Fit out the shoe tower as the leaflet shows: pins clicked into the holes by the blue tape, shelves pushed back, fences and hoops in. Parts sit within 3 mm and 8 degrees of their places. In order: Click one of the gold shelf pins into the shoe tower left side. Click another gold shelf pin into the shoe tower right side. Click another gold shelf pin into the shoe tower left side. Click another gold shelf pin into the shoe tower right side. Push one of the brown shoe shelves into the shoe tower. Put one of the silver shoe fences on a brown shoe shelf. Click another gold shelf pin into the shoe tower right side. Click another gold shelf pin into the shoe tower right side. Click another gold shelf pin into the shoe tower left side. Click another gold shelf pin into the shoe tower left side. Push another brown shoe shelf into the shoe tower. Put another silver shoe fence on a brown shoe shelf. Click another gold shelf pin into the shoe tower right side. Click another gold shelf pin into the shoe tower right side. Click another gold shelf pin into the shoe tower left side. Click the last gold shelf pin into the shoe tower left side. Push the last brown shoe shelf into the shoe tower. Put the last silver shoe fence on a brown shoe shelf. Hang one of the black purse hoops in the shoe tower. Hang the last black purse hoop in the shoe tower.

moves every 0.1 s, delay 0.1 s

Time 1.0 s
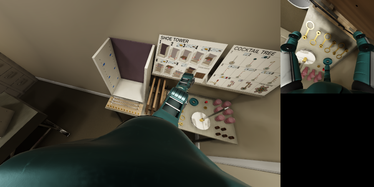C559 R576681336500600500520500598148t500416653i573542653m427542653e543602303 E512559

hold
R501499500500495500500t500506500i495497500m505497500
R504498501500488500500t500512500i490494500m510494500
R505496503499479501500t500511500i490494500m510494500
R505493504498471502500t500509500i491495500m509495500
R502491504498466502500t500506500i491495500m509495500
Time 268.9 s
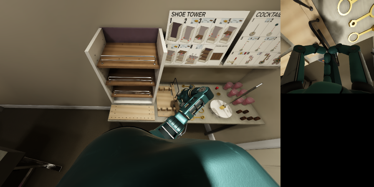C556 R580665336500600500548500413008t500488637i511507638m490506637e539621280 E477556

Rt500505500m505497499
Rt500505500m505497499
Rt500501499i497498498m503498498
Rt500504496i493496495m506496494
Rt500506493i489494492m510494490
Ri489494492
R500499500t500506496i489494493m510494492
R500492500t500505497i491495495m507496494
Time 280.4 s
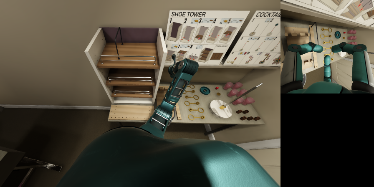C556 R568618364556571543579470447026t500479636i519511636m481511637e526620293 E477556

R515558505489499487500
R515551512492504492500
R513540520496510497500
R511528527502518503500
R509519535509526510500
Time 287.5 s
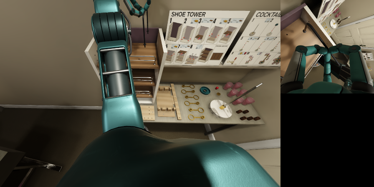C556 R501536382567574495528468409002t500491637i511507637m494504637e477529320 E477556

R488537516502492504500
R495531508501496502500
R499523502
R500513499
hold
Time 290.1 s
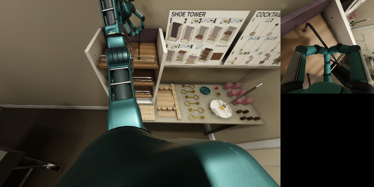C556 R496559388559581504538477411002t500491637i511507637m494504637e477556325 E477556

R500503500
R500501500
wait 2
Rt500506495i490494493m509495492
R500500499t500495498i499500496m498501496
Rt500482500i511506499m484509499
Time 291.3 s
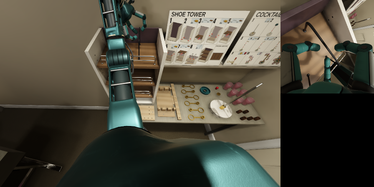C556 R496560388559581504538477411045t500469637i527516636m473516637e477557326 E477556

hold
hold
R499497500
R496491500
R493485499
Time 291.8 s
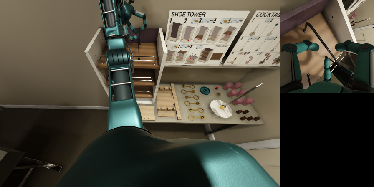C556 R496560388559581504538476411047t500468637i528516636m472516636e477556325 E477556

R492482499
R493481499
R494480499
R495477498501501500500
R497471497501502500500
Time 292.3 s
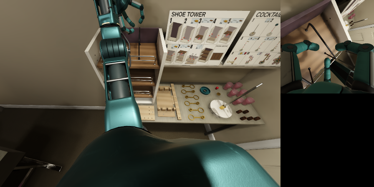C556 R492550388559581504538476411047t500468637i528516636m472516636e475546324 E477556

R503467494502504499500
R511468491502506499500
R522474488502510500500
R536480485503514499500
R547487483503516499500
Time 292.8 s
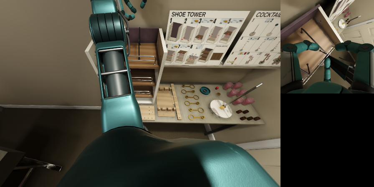C556 R496534384560580500528479406047t500468637i528516636m472516636e477529320 E477556

R554494481503518498500
R557499479503519498500
R558503477503519498500
R558506477503518497500
R557508477503517497500
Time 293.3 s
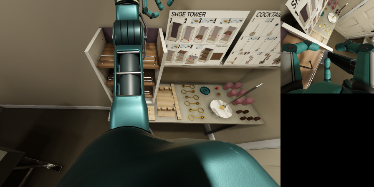C556 R525531373560579485495485401047t500468637i528516636m472516636e491535323 E477556

R557509476503516497500
R557510476503516497500
R556511475503515497500
R555512474503514498500
R555512474503513498500
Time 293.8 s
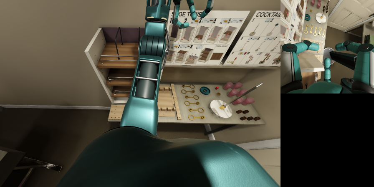C556 R559537358556577471463493407047t500468637i528516636m472516636e514548323 E477556

R555512473502513497500
R552512474502512497500
R547511476502511497500
R538510480502509498500
R527507486501506498500
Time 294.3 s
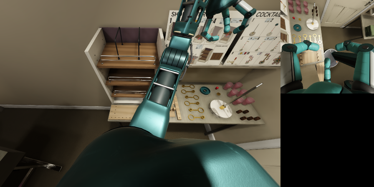C556 R584543345552577463444498417047t500468637i528516636m472516636e529553319 E477556

R516504492501503499500
hold
R500500499
hold
hold
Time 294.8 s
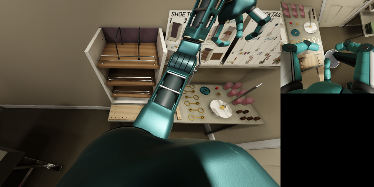C556 R593545340551577461439500421047t500468637i528516636m472516636e534555316 E477556

hold
hold
hold
hold
hold
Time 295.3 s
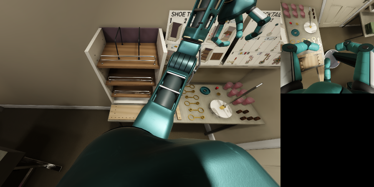C556 R592545340551577461439500421047t500468637i528516636m472516636e534555316 E477556

hold
hold
hold
hold
hold
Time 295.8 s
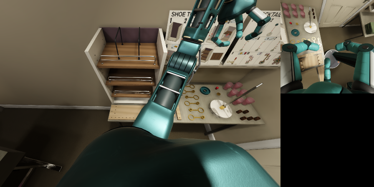C556 R592545340551577461439500421047t500468637i528516636m472516636e534555316 E477556

done
